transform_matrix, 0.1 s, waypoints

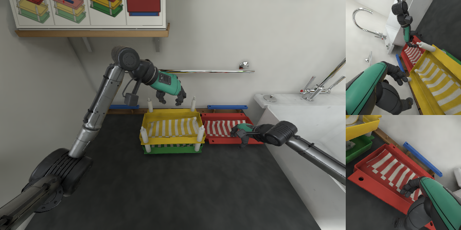R 493 -308 35, 1 1 -100, 100 0 1, 54, tips 15 12 124, 24 82 126, 6 82 125, -10 40 66, -22 39 59. L 535 9 238, 43 -1 -90, 0 100 -1, 36, tips 15 -21 124, 24 -72 125, 6 -72 125, -10 -40 66, -21 -39 60. Base. Head 0 33. Camera 167 0 512, 73 0 -68, 0 -100 0
right matrix: -0.001 1.000 0.007 0.493 1.000 0.001 0.010 -0.308 0.009 0.007 -1.000 0.035; gripper: 0.054; thumb: 0.015 0.012 0.124; index: 0.024 0.082 0.126; middle: 0.006 0.082 0.125; ring: -0.010 0.040 0.066; little: -0.022 0.039 0.059
left matrix: -0.904 0.004 0.428 0.535 0.000 1.000 -0.009 0.009 -0.428 -0.008 -0.904 0.238; gripper: 0.036; thumb: 0.015 -0.021 0.124; index: 0.024 -0.072 0.125; middle: 0.006 -0.072 0.125; ring: -0.010 -0.040 0.066; little: -0.021 -0.039 0.060
base: 0.000 0.000 0.000
head: 0.001 0.574

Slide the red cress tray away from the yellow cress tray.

right matrix: -0.001 1.000 0.008 0.493 1.000 0.001 0.008 -0.308 0.008 0.008 -1.000 0.025; thumb: 0.015 0.013 0.124; index: 0.024 0.081 0.126; middle: 0.006 0.081 0.125; little: -0.021 0.039 0.059
left matrix: -0.902 0.004 0.432 0.535 -0.002 1.000 -0.014 0.008 -0.432 -0.014 -0.902 0.238
base: -0.001 0.000 0.000
head: 0.007 0.576
